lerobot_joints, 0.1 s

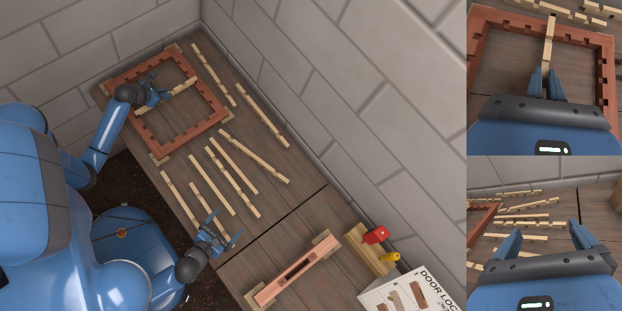R joints 6 -34 135 33 -37 146, 425 -178 144, 90 23 -37, 25 -97 0, 94. L joints 29 0 108 21 -68 151, 544 385 68, 70 0 -71, 0 -100 0, 15. Torso joints 613. Base. Camera 203 -317 1482, 27 23 -94, 80 -59 9
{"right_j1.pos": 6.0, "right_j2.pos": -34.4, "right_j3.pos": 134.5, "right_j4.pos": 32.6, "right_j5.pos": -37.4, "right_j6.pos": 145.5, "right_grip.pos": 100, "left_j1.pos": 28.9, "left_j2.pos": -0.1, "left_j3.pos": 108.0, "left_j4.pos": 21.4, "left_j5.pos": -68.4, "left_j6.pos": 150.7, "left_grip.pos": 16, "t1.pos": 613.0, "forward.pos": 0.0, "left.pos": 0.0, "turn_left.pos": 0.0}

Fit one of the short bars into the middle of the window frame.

{"right_j1.pos": 6.0, "right_j2.pos": -34.4, "right_j3.pos": 134.5, "right_j4.pos": 32.6, "right_j5.pos": -37.4, "right_j6.pos": 145.5, "right_grip.pos": 100, "left_j1.pos": 29.0, "left_j2.pos": -0.6, "left_j3.pos": 106.9, "left_j4.pos": 21.8, "left_j5.pos": -66.5, "left_j6.pos": 149.8, "left_grip.pos": 0, "t1.pos": 613.0, "forward.pos": 0.2, "left.pos": 0.0, "turn_left.pos": 0.0}
